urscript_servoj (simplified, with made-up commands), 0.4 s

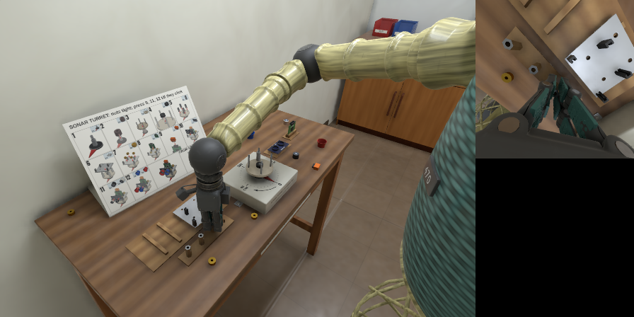R joints 68 42 85 116 67 80 61, 590 -94 45, 0 0 -100, 27 -96 -1, 8. Torso joints 841. Base. Camera 334 357 648, 30 -75 -59, -93 -37 0
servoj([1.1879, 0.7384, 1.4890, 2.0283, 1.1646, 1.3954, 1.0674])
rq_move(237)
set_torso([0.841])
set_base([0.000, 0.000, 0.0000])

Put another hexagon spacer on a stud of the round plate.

servoj([1.2613, 0.8159, 1.5423, 2.1286, 1.2586, 1.4658, 1.0620])
rq_move(255)
set_base([0.000, 0.000, -0.0003])
